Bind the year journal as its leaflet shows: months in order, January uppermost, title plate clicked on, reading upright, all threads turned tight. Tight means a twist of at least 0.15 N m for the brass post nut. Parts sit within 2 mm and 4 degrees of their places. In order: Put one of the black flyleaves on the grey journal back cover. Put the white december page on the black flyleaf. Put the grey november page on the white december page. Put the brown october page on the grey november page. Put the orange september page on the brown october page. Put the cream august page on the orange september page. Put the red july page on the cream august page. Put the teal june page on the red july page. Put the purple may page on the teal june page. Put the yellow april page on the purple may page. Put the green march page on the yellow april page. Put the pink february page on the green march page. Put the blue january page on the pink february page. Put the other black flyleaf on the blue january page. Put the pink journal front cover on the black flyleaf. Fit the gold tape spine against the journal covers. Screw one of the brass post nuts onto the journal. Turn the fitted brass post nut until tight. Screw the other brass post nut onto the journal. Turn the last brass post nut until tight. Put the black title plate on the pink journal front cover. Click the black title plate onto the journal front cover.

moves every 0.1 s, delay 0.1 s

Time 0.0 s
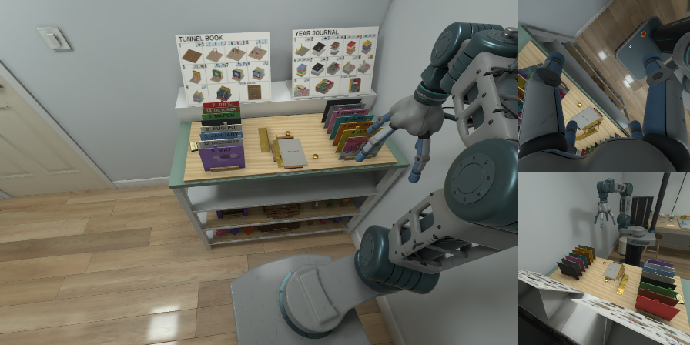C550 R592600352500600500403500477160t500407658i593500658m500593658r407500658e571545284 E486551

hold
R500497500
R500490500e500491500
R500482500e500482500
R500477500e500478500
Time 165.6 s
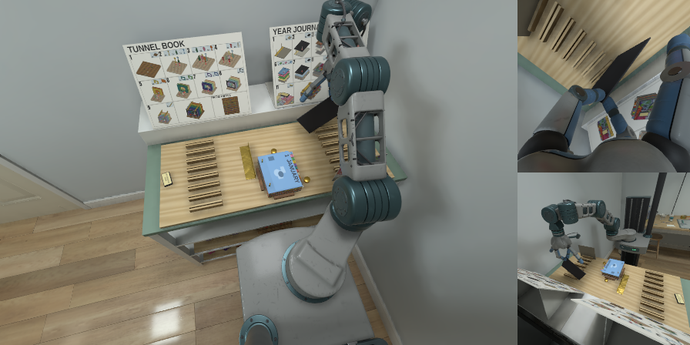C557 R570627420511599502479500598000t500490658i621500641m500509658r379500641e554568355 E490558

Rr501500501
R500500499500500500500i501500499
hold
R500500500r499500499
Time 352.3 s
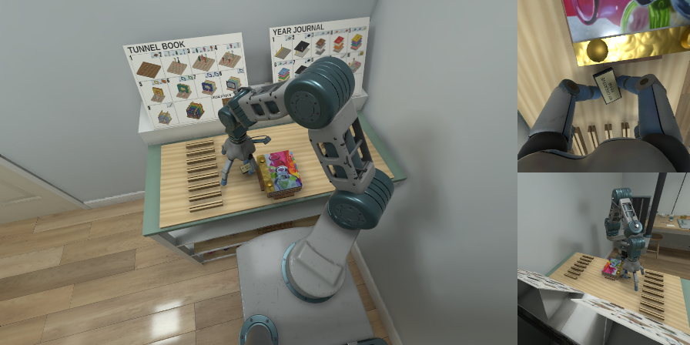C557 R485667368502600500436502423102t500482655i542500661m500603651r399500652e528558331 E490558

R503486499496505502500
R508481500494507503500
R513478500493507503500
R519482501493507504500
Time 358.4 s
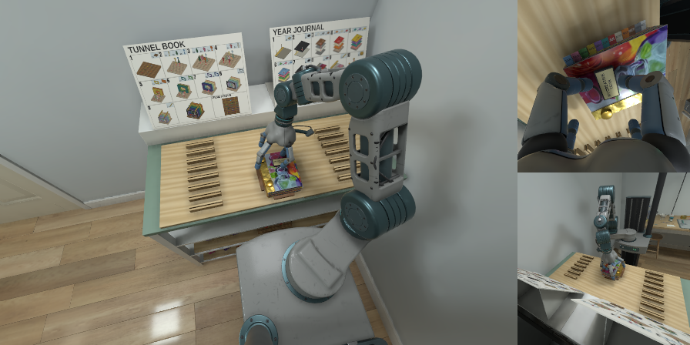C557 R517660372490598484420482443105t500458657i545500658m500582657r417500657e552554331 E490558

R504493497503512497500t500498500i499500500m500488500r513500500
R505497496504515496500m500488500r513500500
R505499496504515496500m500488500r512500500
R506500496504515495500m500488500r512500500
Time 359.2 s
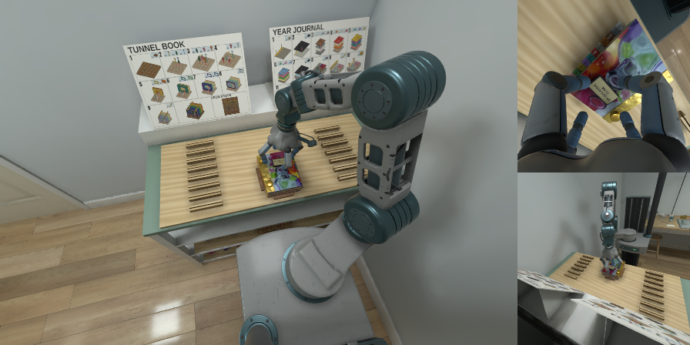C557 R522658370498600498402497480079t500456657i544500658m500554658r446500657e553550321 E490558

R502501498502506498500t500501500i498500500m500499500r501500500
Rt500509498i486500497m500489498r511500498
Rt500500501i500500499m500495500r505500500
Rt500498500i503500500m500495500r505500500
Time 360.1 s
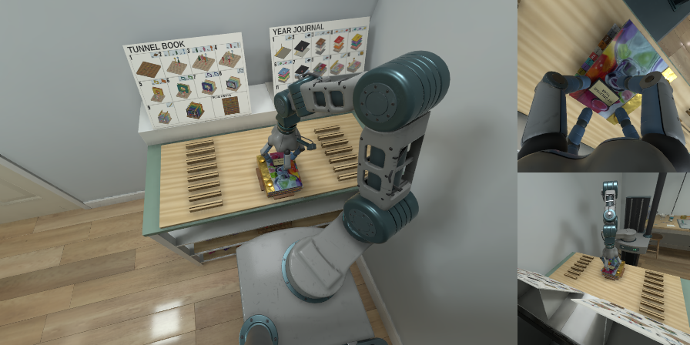C557 R523658369499600500401500485068t500457658i543500657m500544658r456500658e553549320 E490558

R499508499
R499506500
R500503500
R500502500
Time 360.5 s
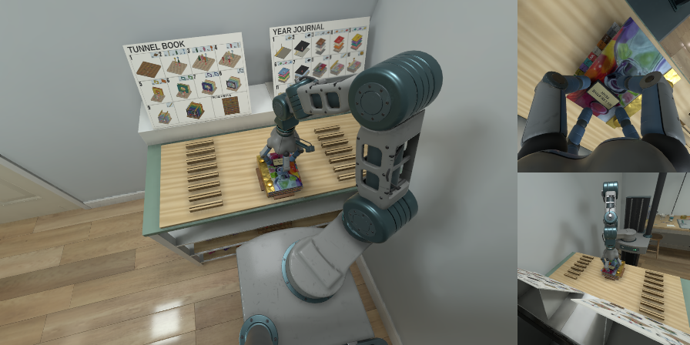C557 R522661369500600500401500485068t500457658i543500657m500544658r456500658e552550322 E490558

hold
hold
hold
Rt500505500i496500500m500494500r505500500
hold
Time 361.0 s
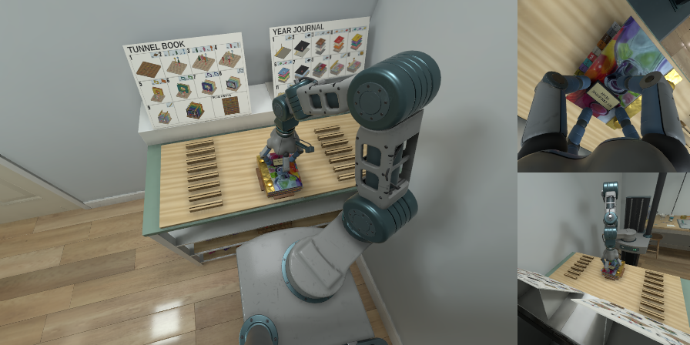C557 R522661369500600500401500485067t500457658i543500657m500543658r457500658e552550322 E490558

Rt500505500i496500500m500494500r505500500
Rt500505500i496500500m500494500r505500500
Rt500505500i496500500m500494500r505500500
Rt500501500i496500501m500499500r505500500
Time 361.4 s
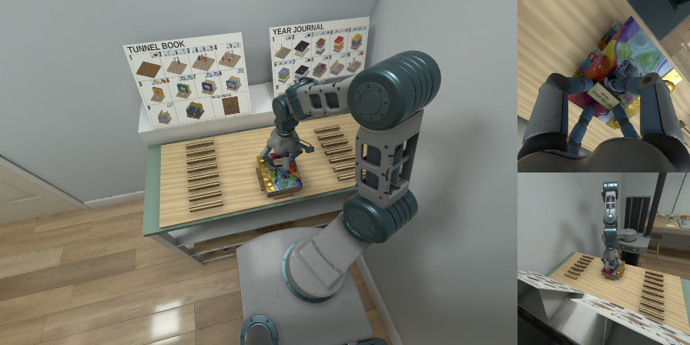C557 R522661369500600500401500485056t500463658i538500657m500538658r463500658e552550322 E490558

Ri496500501r505500500
Ri496500500r505500500
Ri494500500r505500500
Ri494500500r505500500
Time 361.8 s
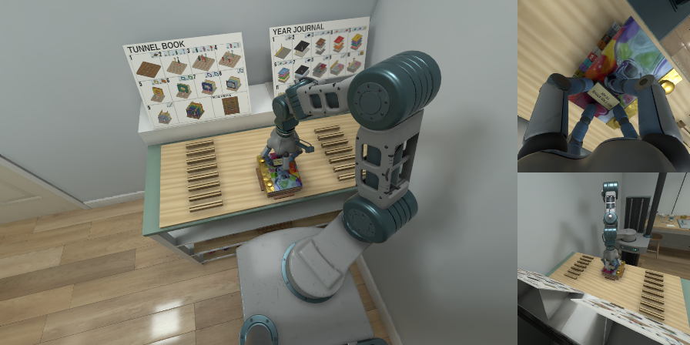C557 R522661369500600500401500485057t500462658i533500658m500538658r469500658e552550322 E490558

Ri495500500r505500500
Ri494500500r505500500
Ri494500500r505500500
Ri494500500r505500500
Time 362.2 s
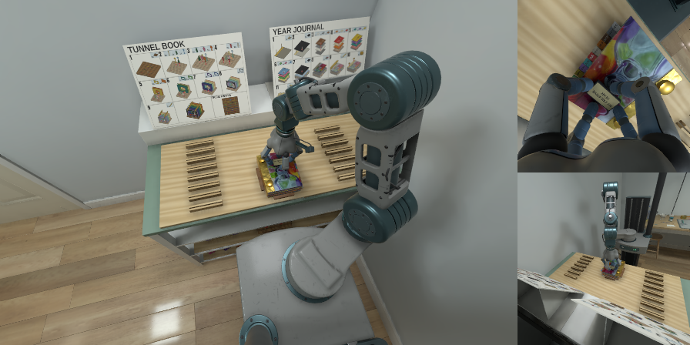C557 R522661369500600500401500485057t500462658i526500658m500538658r474500658e552550322 E490558

Ri494500500r505500500
Ri494500500r505500500
Rt500503499i496500498m500495498r503500498
Rr503500498
R500500500499499500500t500503499
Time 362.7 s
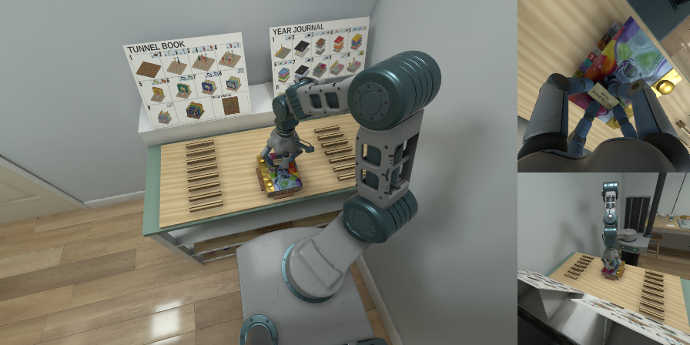C557 R522661369500600500401500485055t500463658i523500658m500537658r477500658e552550322 E490558

R500500500499497500500m500496499
R500500500500496500500
R500500500501495500500
R500500500500496500500
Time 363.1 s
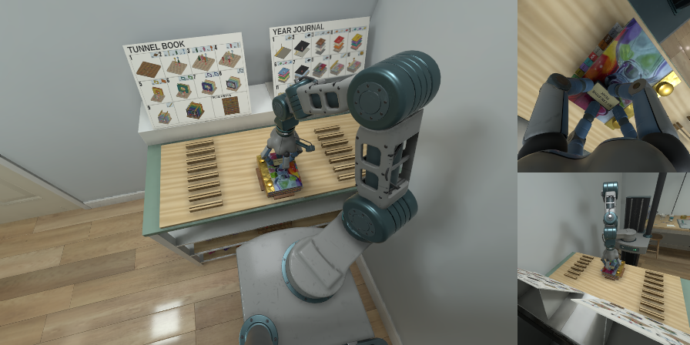C557 R522661369500600500402500479055t500463657i523500657m500537657r477500657e552550322 E490558

hold
hold
hold
R500502500t500505499i493500497m500492498r507500497
R500503500i492500497m500491498r508500497
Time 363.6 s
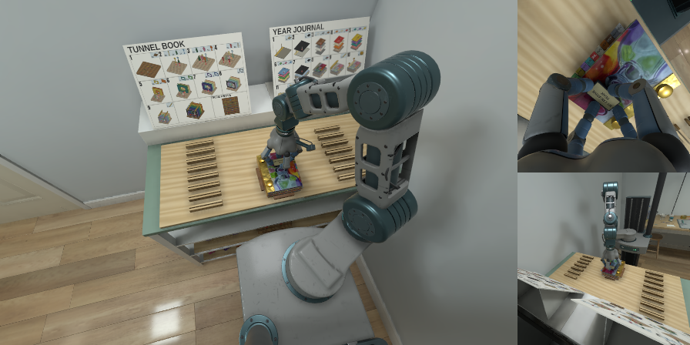C557 R522661369500600499402500478055t500463657i523500657m500537657r477500657e552550322 E490558

R500503500t500506499
hold
R500504500
Rt500505498
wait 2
R500501499t500503500i496500499m500496499r503500499
R500497500t500500501i499500500m500501500r501500500
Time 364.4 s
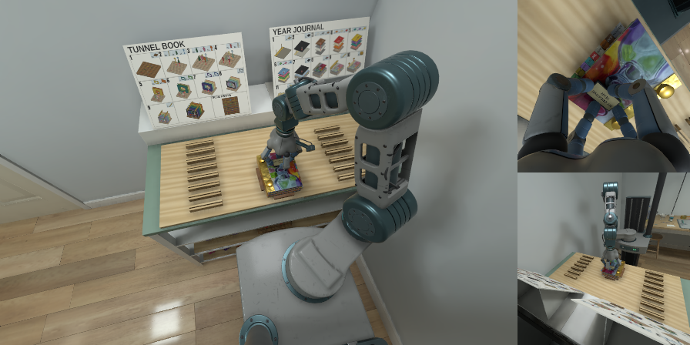C557 R522662369500600500402500478054t500464657i522500657m500536657r478500657e552550323 E490558

R501491500t500498500i502500500m500502500r498500500
R502483501t500495500i505500500m500505500r496500500
R507473502t500488500i520500500m500512500r481500500
R514465504t500486500i526500500m500514500r474500500
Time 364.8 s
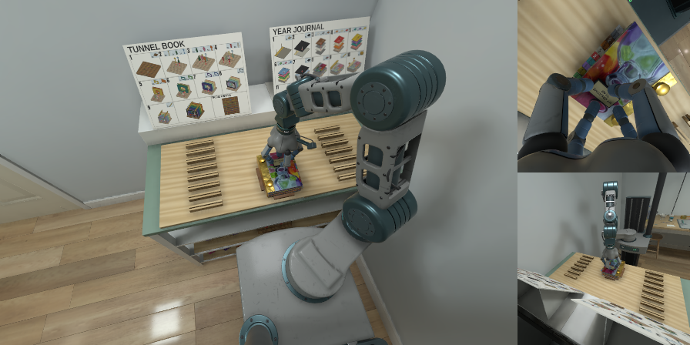C557 R523656369500600500402500478060t500461657i525500657m500539658r475500657e554548319 E490558

R524460506t500492500m500508500r478500500
R532460507
R537463508
R539468509r498500500
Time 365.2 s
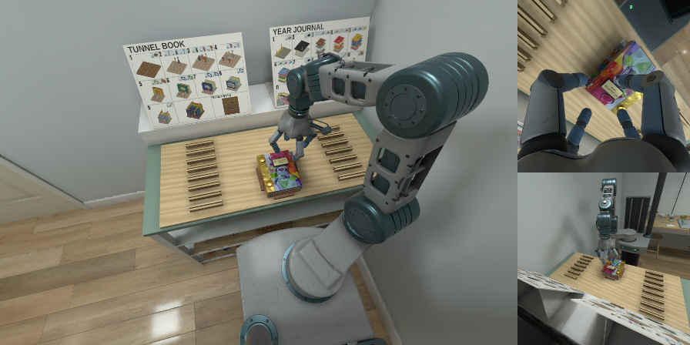C557 R534640371500600500402500478080t500450658i548500657m500549658r452500657e562545311 E490558

R537474509
R531481508
R518489505
R506496501
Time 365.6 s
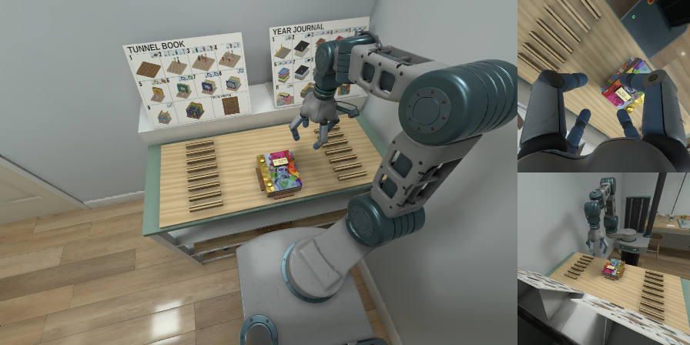C557 R548629375500600500402500478080t500450658i549500657m500549658r451500657e566545308 E490558

R501500500500500499500
hold
hold
R499500500
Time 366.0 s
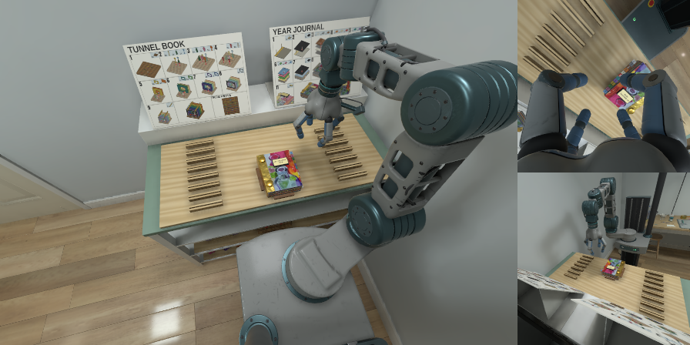C557 R549629375501600499402501478080t500450658i549500657m500549658r451500657e566545308 E490558

hold
hold
hold
hold
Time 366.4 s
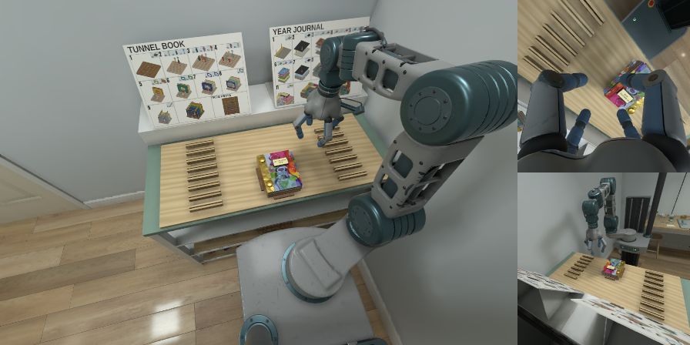C557 R549629375501600499402501478080t500450658i549500657m500549658r451500657e566545308 E490558

hold
hold
hold
hold
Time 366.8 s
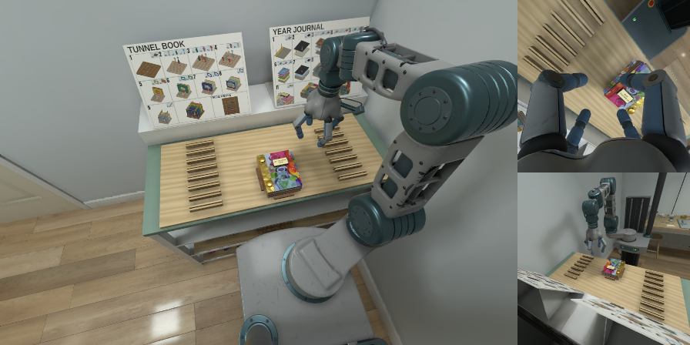C557 R549629375501600499402501478080t500450658i549500657m500549658r451500657e566545308 E490558

done
